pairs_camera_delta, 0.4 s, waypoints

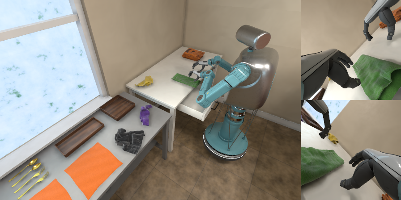R 496 -326 1675, -41 60 69, -86 -50 -8, 59, tips 15 10 124, 21 84 125, 4 84 126. L 422 -222 1558, -26 45 86, 58 78 -23, 50, tips 15 -14 124, 21 -79 125, 4 -79 126. Base. Camera 1759, -4 -76 -65

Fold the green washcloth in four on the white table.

R: position x=+54 y=+112 z=-50 rotation rx=+3.9 ry=-13.7 rz=+8.4 grip=+3 thumb thumb_x=+0 thumb_y=-2 thumb_z=+0 index index_x=+0 index_y=+2 index_z=+0 middle middle_x=+0 middle_y=+1 middle_z=+0 | L: position x=+55 y=+76 z=-9 rotation rx=+13.8 ry=+2.7 rz=+13.4 grip=+1 thumb thumb_x=+0 thumb_y=+0 thumb_z=+0 index index_x=+0 index_y=+0 index_z=+0 middle middle_x=+0 middle_y=+0 middle_z=+0 | base forward=+0 left=+0 turn_left=+0.0
